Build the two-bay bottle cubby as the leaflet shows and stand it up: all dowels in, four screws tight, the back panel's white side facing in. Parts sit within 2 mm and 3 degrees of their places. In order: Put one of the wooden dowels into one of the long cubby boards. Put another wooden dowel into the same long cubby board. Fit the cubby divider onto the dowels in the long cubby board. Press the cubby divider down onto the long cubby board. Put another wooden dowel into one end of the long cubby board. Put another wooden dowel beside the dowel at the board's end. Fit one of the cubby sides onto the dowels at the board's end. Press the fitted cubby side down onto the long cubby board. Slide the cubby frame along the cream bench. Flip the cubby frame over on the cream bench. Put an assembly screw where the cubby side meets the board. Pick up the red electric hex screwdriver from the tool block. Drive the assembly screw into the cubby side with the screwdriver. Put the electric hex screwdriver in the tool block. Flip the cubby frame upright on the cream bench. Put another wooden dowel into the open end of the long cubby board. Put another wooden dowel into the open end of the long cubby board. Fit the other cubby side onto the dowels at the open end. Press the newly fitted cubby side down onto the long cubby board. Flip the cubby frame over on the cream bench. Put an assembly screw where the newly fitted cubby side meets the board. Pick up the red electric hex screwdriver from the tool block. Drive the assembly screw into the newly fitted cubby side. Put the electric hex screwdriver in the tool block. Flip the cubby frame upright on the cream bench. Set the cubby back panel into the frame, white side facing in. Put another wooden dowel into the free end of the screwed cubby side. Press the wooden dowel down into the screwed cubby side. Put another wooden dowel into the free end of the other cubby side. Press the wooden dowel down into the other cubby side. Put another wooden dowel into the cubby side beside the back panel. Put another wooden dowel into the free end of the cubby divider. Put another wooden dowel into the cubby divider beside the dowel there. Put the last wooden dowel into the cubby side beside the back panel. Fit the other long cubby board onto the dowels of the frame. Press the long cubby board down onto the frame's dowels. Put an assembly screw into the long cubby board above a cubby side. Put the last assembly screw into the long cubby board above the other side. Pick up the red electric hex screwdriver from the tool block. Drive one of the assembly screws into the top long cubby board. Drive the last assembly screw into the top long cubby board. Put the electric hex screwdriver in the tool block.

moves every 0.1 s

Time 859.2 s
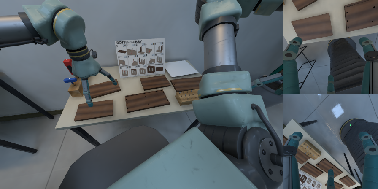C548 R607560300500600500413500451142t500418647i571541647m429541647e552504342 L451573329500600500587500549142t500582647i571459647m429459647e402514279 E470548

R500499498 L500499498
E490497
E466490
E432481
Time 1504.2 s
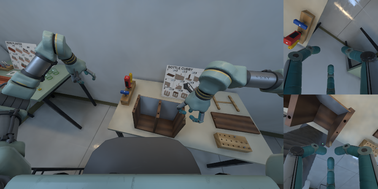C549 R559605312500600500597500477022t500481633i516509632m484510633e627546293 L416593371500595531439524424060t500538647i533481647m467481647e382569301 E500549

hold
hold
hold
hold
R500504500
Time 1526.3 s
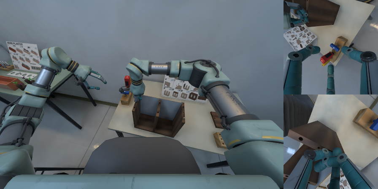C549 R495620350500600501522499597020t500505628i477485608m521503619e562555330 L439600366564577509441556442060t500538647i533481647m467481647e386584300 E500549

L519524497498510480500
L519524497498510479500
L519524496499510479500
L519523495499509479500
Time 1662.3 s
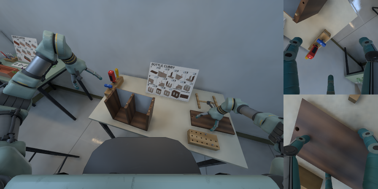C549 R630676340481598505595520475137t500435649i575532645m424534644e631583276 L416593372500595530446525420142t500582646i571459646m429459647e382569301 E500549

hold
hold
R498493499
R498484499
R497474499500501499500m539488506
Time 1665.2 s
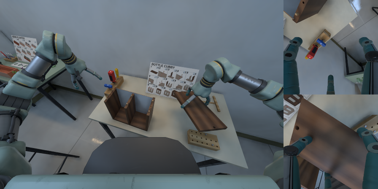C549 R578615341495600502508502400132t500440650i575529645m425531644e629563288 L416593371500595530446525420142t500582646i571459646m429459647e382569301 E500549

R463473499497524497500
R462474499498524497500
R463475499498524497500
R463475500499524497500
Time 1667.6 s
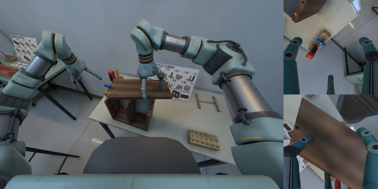C549 R510586343514599495401513494131t500440650i575529645m425530644e569540326 L416593371500595530446525420142t500582646i571459646m429459647e382569301 E500549

R467508499503523497500e461502504
R468515500503522498500e464507503
R470522500503521498500e464516503
R475529499503518498500
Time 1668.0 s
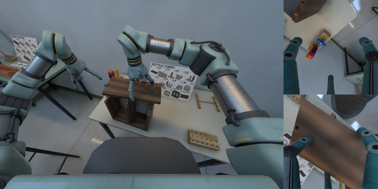C549 R499591343516598494403517519131t500440650i575529645m425530644e557541328 L417593371500595530446525420142t500582646i571459646m429459647e383569301 E500549

R480534499503515499500
R487536499502510499500
R492535499502507500500
R496525499501504500500
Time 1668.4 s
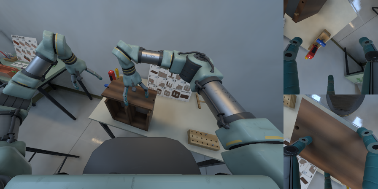C549 R494603343518598494407519532131t500440650i575529645m425530644e551550328 L417593371500595530446525420142t500582646i571459646m429459647e383569301 E500549

hold
hold
R501499498
hold
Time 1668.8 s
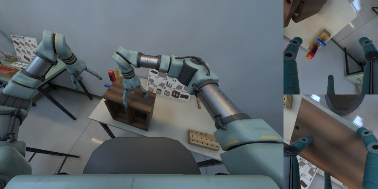C549 R493607343518598494408519534131t500440650i575529645m425530644e551553328 L417593371500595530446525420142t500582646i571459646m429459647e383569301 E500549

hold
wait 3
R503497498
hold
hold
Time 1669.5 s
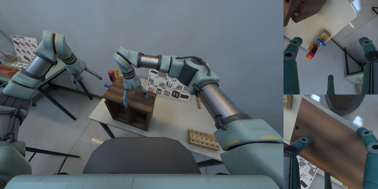C549 R494607343518598494408519534131t500440650i575529645m425530644e551553328 L417593371500595530446525420142t500582646i571459646m429459647e383569301 E500549

hold
hold
R500501499500500500500
R499505500500500499500
R498508500499500498500
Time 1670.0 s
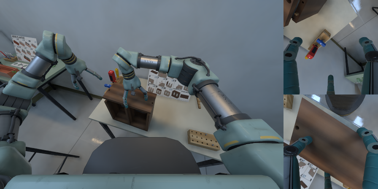C549 R493608343519598493408520534131t500440650i575529645m425530644e551553328 L417593371500595530446525420142t500582646i571459646m429459647e383569301 E500549

R497507500499500498500
R498504499
hold
hold
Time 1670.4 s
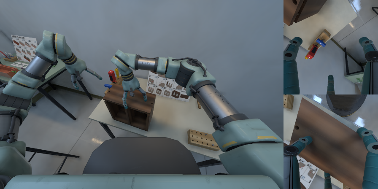C549 R493610343521598492408522534131t500440650i575529645m425530644e548554328 L417593371500595530446525420142t500582646i571459646m429459647e383569301 E500549

R501498499
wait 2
R501500499
R501502498
R501505498
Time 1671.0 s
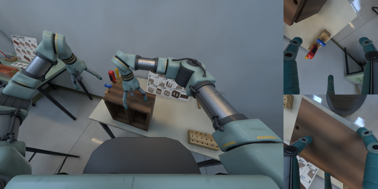C549 R493611344521598492408522534131t500440650i575529645m425530644e548555328 L417593371500595530446525420142t500582646i571459646m429459647e383569301 E500549

R501506498
R501507499500499500500
R501506499
R501505498
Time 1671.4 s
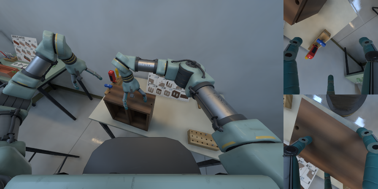C549 R492613344521598492408522533131t500440650i574529645m424530644e548556328 L417593371500595530446525420142t500582646i571459646m429459647e383569301 E500549

hold
hold
R504504498t500501501i463490505m538490506
R505503497t500493499i474496505m528496506
Rt500475494i494508501m507508502
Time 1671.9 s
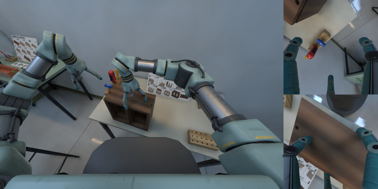C549 R492613344521597492408522533132t500439650i574528645m424529644e548556328 L417593371500595530446525420142t500582646i571459646m429459647e383569301 E500549

Rt500465488i509517493m492517494
Ri512519491m489518492
Rt500483491i513516490m489515490
Ri506509494m495509494
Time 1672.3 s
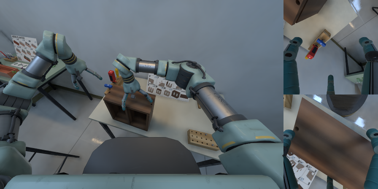C549 R493614343521598492408522533142t500404638i585547637m414547637e549557328 L417593371500595530446525420142t500582646i571459646m429459647e383569301 E500549

Rt500497498i501503498m500503498
Ri498500501m502500501
hold
R501496499i499499501 L502498499500501500500
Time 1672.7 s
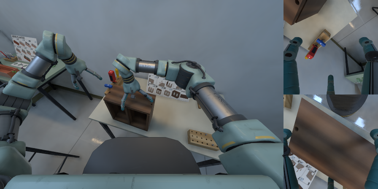C549 R493614343521598492408522533142t500401636i586550636m415550636e549557328 L417593371500595530446525420142t500582646i571459646m429459647e383569301 E500549

R498485500 L502496497500506502500
R495472502 L503495495500511504500e496490499
R494461504502500501500 L504495493500516505500e493485497
R497457506503500502500 L505497491500518506500e492486495
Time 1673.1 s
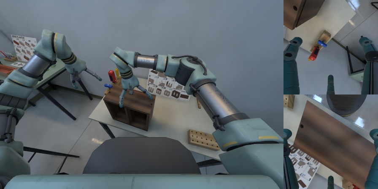C549 R492606344520598493408522533142t500401636i585549636m415550636e547552328 L417592370500595530436523427142t500582646i571459646m429459647e381566300 E500549

R507458507505500504500 L505499489500520506500e492487494
R518463509507499506500 L507501488500520506500e492486494
R530471509508499507500 L508503488500521506500e492489493
R537479509508499507500 L508504488500520506500e492489493
